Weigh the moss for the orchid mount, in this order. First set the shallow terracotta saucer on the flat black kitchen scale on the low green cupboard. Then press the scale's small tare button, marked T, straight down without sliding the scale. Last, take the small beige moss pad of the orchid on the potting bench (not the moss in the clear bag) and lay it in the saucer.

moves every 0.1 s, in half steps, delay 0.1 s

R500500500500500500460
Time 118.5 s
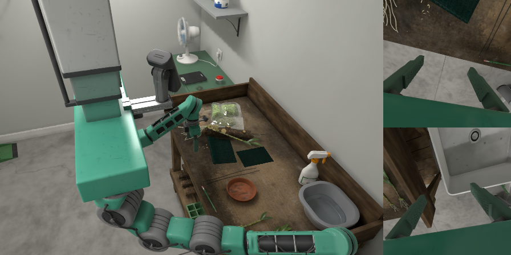C540 R611761353500600500531500405104e521719370 L510767532500600500531500405104e429740499

R495502509500498500460 L499500504
R489502522498494499460 L497500513
R478506544497488497500 L492500525
R466510563497482495500 L488500535
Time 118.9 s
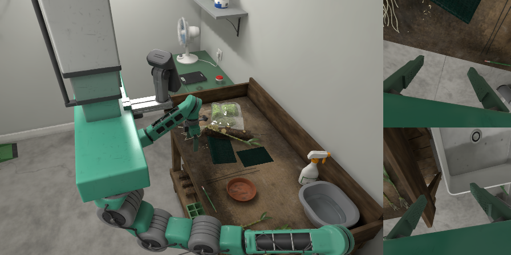C540 R609762357501600499535499406097e518722372 L509767534500600500531500405104e429740499

R456514581495478493460 L487500539
R451514593495474493460 L486500541
R450512597494474495460 L490500533
R450512597494474495460 L492500525
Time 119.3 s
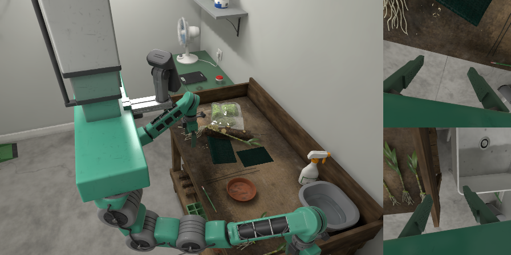C540 R599764375507600496551493414061e506733381 L506767542500600500531500405104e429740501

R449512599495474493460 L495500515
R449514599495472493468
R450514600494472495500e446526532
R452514598494472495500e448522529
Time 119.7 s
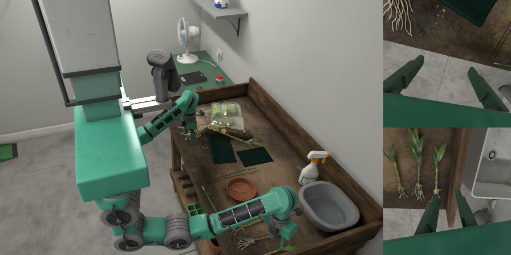C540 R589767396514599494566486426025e493740388 L506767544500600500531500405104e429739501

R450512600495474493500e449522525
R449514599495474493500e450522520
R450512597495474493500
R452512598495472493500
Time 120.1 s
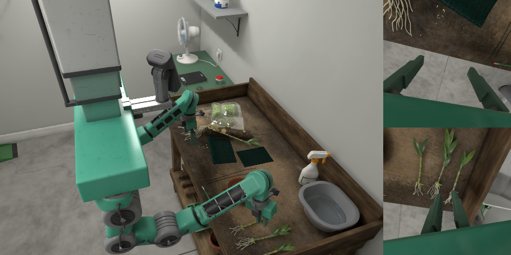C540 R578769416520598493578479441020e483745392 L506767544500600500531500405104e429739501

R450514600495472493500
R450514600495472493500
R449514599495474493500
R452512598495474493500
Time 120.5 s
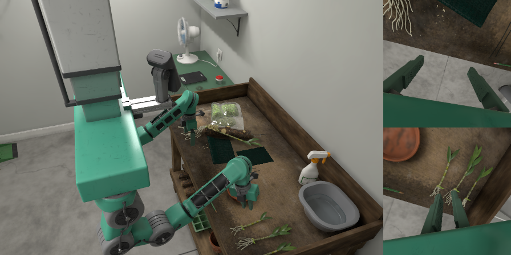C540 R569772434526596494586474456020e477748395 L506767544500600500531500405104e429739501

R450518600495474493500
R453522600494472492500e483506520
R456530599494472492500e484504518
R460534598495472493500
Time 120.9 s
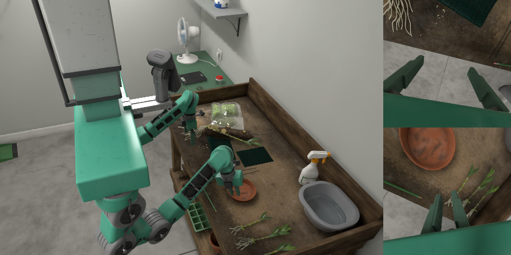C540 R558777457533594495591466477020e472750400 L506767544500600500531500405104e429739501

R464540593495474493500
R468540583495476493500
R476534564497482495500
R486526544500486497500
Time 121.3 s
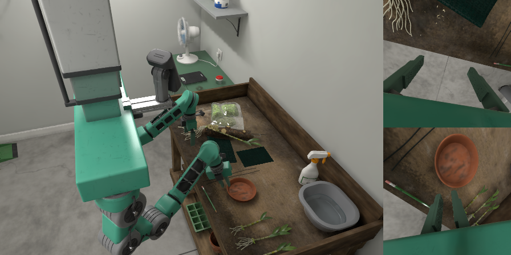C540 R551784474538592497592462494020e471752404 L506767544500600500531500405104e429739501

R495516524
R498506509
hold
hold
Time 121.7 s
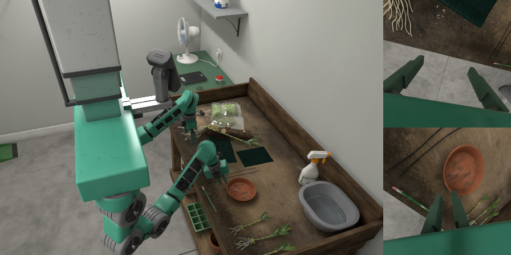C540 R550786478539592499592461497020e471752405 L506767544500600500531500405104e429739501

hold
R506514505
R513530509
R522550514
R527558518
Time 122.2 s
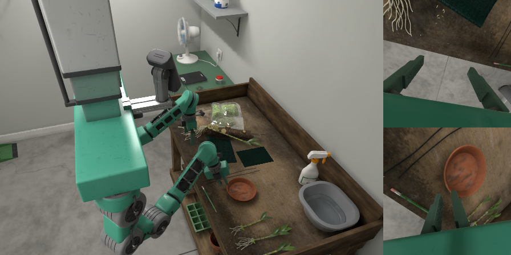C540 R552791479539592499592461497020e472753406 L506767544500600500531500405104e429740501

R525560514
R522552508
R519544503
R516534500501498498480
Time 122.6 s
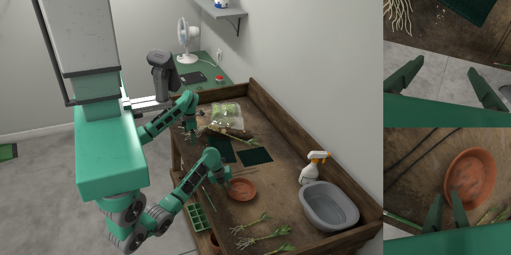C540 R557802481539592498592461496020e474754408 L506767544500600500531500405104e429740501

R510520501
R506510500
R501510498
hold
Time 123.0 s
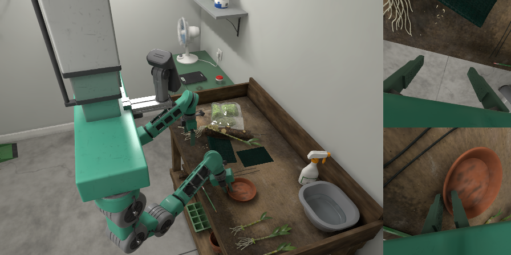C540 R558805482539592499592461497016e475755408 L506767544500600500531500405104e429740501

hold
hold
hold
R501504498499500502500
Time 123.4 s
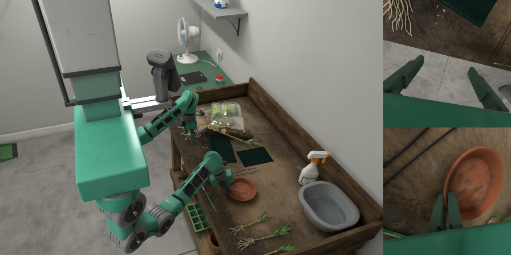C540 R558806481539592499592461497007e475755408 L506767544500600500531500405104e429740501

hold
hold
R500496500499498504500
R500488500499498513500
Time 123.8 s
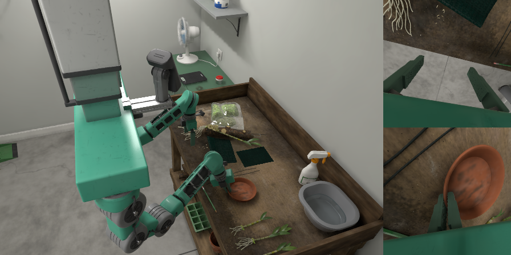C540 R558806481539592499592461496006e475755408 L506767544500600500531500405104e429740501

R503476500500500521500
R504462501500500527500
R509452502502500534500
R509446502501500538500
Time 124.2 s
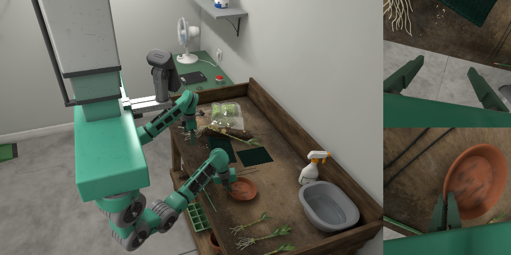C540 R558802481522597499597478497006e482749413 L506767544500600500531500405104e429740501

R510440501501500535500
R506432500502500531500
R495410496502500515500
R484394494
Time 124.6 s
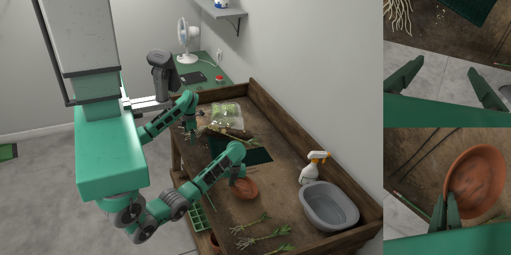C540 R559791481495600500600505497006e492738417 L506767544500600500531500405104e429740501

R477390493
R475394492
R478394492
R478402492
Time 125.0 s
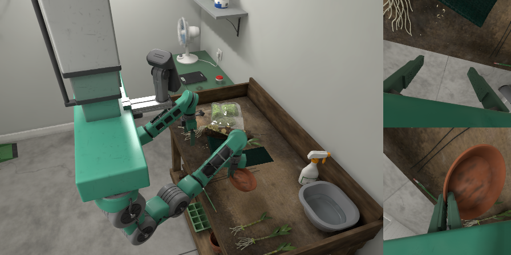C540 R554770478495600500600505496006e490731416 L506767544500600500531500405104e429739501

R483426496
R489448498
R496470499
Re492464493
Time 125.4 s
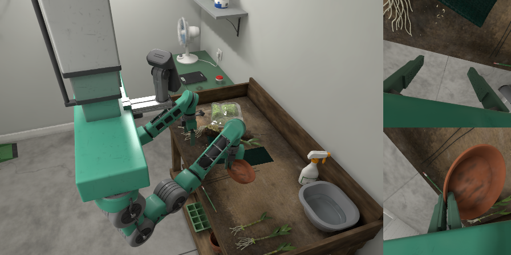C540 R550758477495600500600505497006e489726416 L506767544500600500531500405104e429739501

Re494470495
Re494470495
Re494470495
Re494470495
R503494500500500494500
R504492501
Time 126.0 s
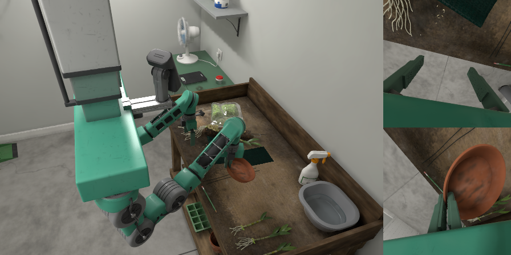C540 R550757477496600500600504497006e488725415 L506767544500600500531500405104e429739501

Re495468496
Re495468496
Re494470495
Re494470495
Re494470495
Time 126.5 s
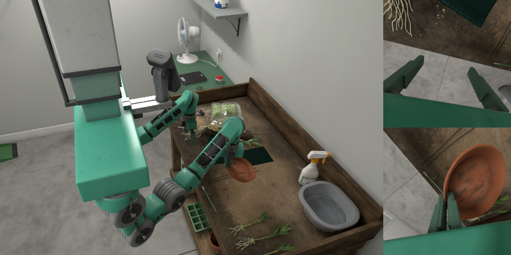C540 R550757477497600500600503497006e488725416 L506767544500600500531500405104e429739501

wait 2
B500501500
B501504501
B502508501
B504512502
B505516503
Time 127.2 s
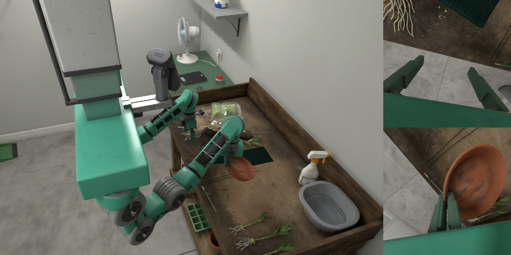C540 R550757481496600500600504497006e488725419 L505768547500600500532500405104e429740504

B506520504
B507524504
B508529505
B509532505
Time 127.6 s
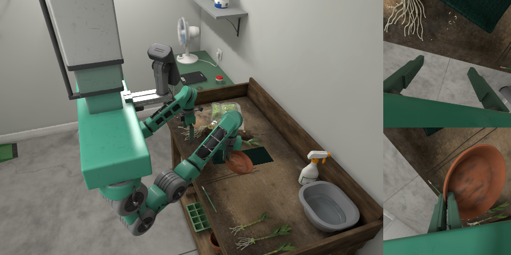C540 R549757492497600500600503498006e488725430 L504768558500600500533500406104e428740515

B510536506
B512539507
B513543508
B513546508
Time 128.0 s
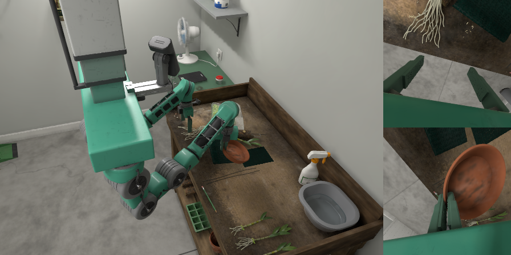C540 R547757512497600500600503500006e488725448 L501767577500600500535500406104e425740531

B514550508
B515552509
B516556510
B516558510
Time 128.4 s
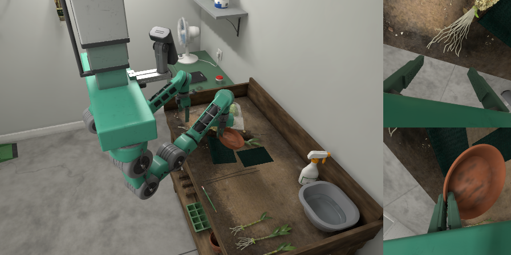C540 R545757534497600500600503503006e487725466 L496768598500600500537500407104e423740548

B517560510
B518563510
B519565511
L500498503 B519567512
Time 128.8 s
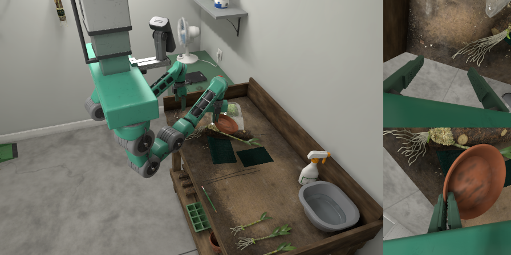C540 R540757565497600500600503506006e485725494 L490768627500600500540500408104e418740575

B519568512
B520570512
B520572512
B520573513
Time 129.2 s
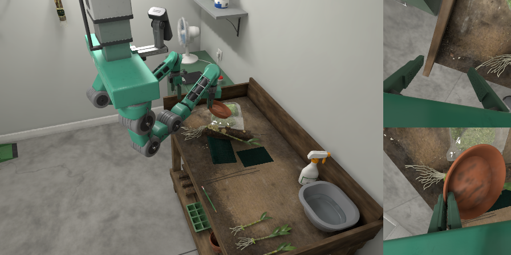C540 R533757604497600500599503510006e480725535 L481767664500600500543500410104e410739612

B521574513
B521574513
B521575512
B521575512
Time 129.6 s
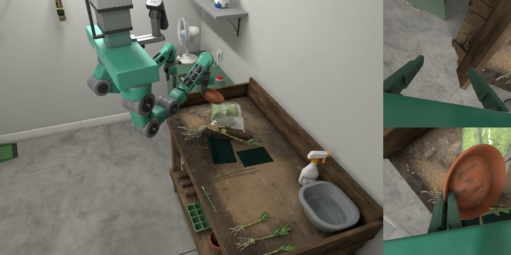C540 R525757641497600500599503514006e475725569 L470767699500600500547500412104e402739644

B521574513
B521574513
B521573513
B520573512
